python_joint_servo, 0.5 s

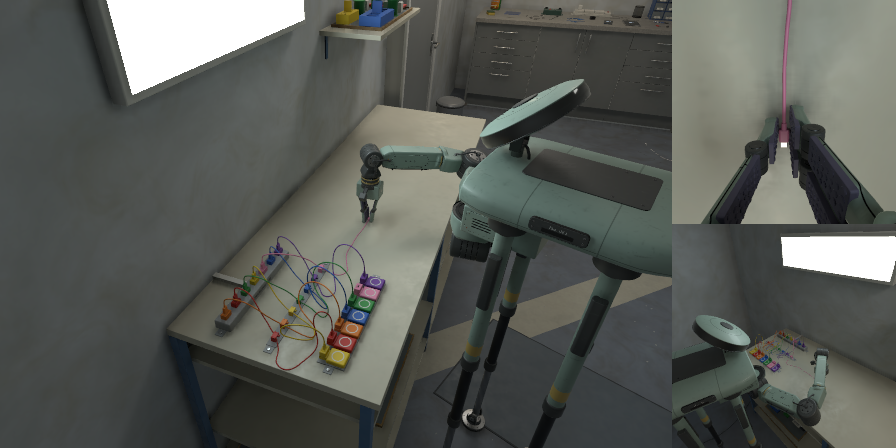R joints 69 99 -77 117 -76 97 -56, 640 -70 877, 0 0 -100, 96 28 0, 11. Torso joints 586. Base. Camera -147 1064 1810, 52 -63 -57, -77 -64 -1
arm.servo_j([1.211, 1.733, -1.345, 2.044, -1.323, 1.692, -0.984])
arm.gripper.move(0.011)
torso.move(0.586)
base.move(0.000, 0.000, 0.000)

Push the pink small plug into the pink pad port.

arm.servo_j([1.208, 1.754, -1.313, 2.030, -1.291, 1.713, -0.985])
arm.gripper.move(0.008)
